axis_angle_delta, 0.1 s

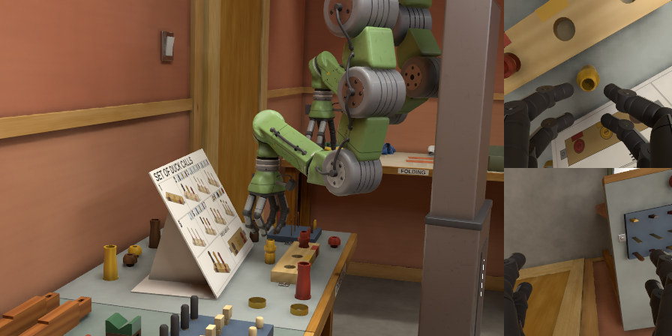R 353 -396 1064, 0 0 -100, 0 100 0, 126, tips 18 -74 147, 18 74 147, -18 74 147, -18 -74 147. L 341 43 906, 0 1 -100, 35 94 1, 31, tips 18 24 146, 18 -23 146, -18 -23 146, -18 23 146. Base. Camera -272 1459 1301, 42 -90 -15, -91 -42 3

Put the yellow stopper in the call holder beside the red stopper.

right position: 0.0 0.0 0.0; rotation: -0.55 -0.84 -0.04 0.1
left position: 0.0 0.0 -2.3; rotation: -0.71 -0.57 0.41 0.1; gripper: 2.3; thumb: 0.0 -0.2 -0.1; index: 0.0 0.2 0.0; middle: 0.0 0.3 0.0; ring: 0.0 -0.3 0.0
